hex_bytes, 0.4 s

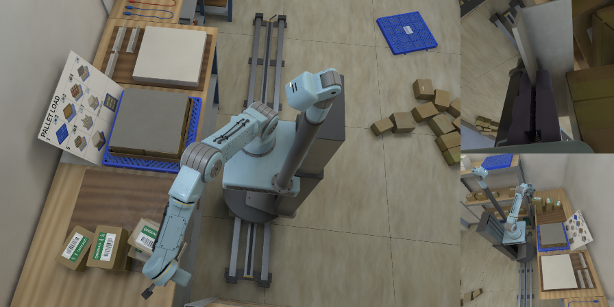R -197 1194 68, 0 100 0, -90 0 44, 2. Base. Camera 1391, 0 92 39, 100 0 0

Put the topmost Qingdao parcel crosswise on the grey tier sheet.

8069297FC800800800FFF800800800
